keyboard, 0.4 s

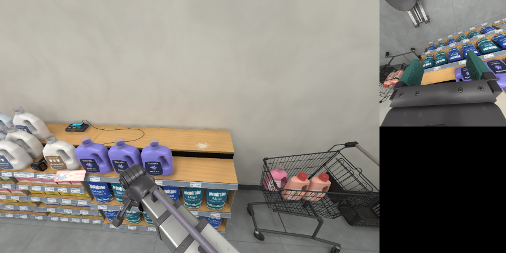R -182 611 329, 0 100 0, -98 0 21, 94. Base. Camera 1801, 0 57 82, 100 0 0

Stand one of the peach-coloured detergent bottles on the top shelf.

B 107 16 -12.1
